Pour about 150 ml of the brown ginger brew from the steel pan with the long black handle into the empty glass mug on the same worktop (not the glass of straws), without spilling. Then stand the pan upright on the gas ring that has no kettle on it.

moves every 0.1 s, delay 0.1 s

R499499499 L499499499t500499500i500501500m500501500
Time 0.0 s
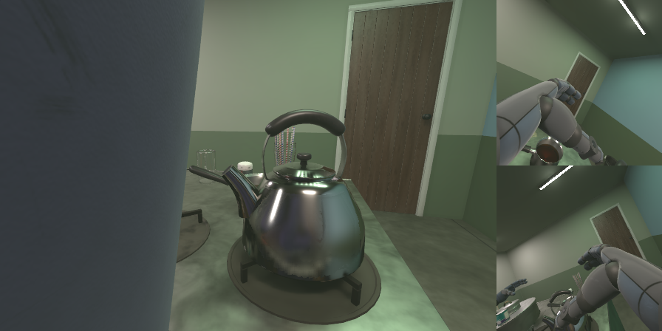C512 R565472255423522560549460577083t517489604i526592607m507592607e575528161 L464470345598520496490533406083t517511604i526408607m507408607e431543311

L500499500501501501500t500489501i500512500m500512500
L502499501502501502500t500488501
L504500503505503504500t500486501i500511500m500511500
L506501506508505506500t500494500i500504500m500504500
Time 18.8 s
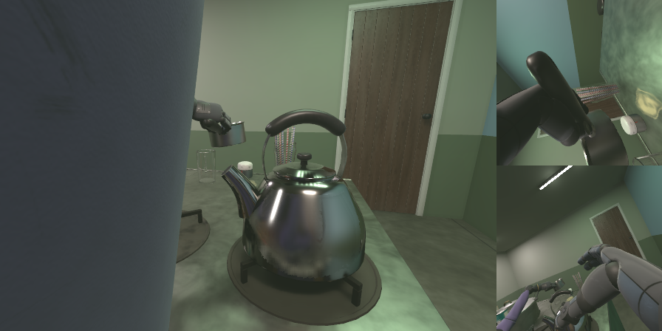C512 R565472255423522560549460577083t517489604i526592607m507592607e575528160 L476507422519551584402520510013t517479605i526451606m507451606e421520329

L493494498502500492500
L492494499502500491500
L492495499501500492500i500525483m500512495
L493495498501499493500
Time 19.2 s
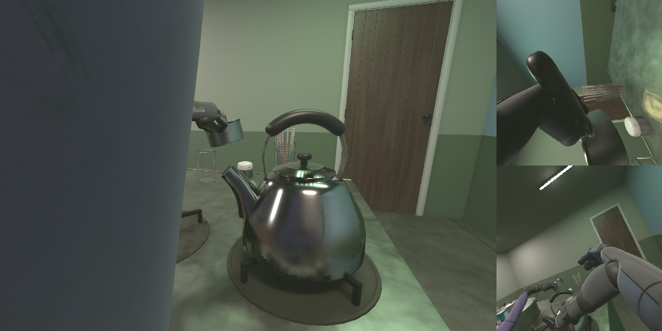C512 R565472255423522560549460577083t517489604i526592607m507592607e575528160 L473506422524549584405531509013t517480605i526451606m507451606e421523328

L495495498502499493500
L495495498502500494500
L496495498502500496500
hold
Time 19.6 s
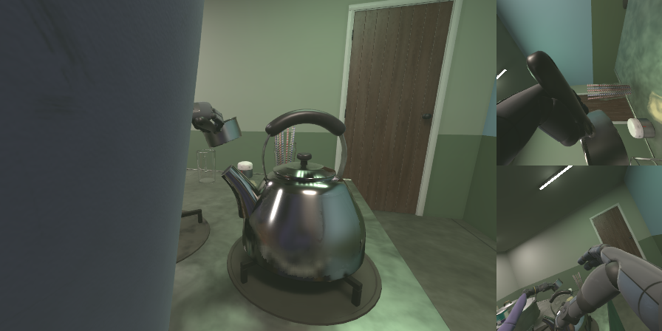C512 R565472255423522560549460577083t517489604i526592607m507592607e575528160 L471506422528548583408540508013t517480605i526451606m507451606e422525327

L499496498503500499500
hold
hold
hold
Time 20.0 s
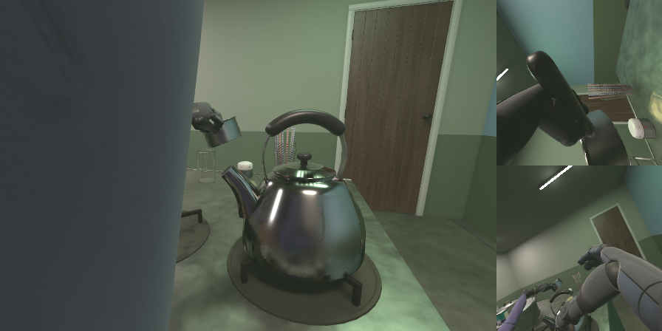C512 R565472255423522560549460577083t517489604i526592607m507592607e575528160 L471506422528548583409541508013t517480605i526451606m507451606e423525326

hold
hold
L500495497
hold
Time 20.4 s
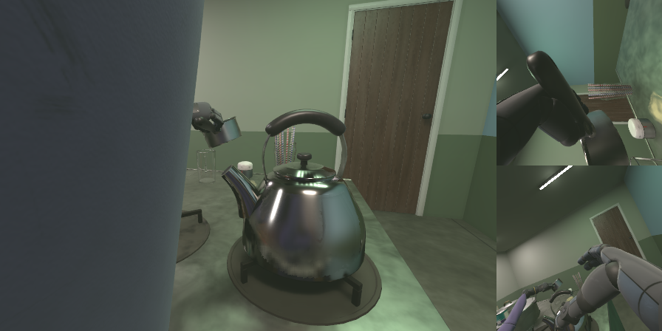C512 R565472255423522560549460577083t517489604i526592607m507592607e575528160 L471506422528548583409541508013t517480605i526451606m507451606e423525326

hold
hold
hold
hold
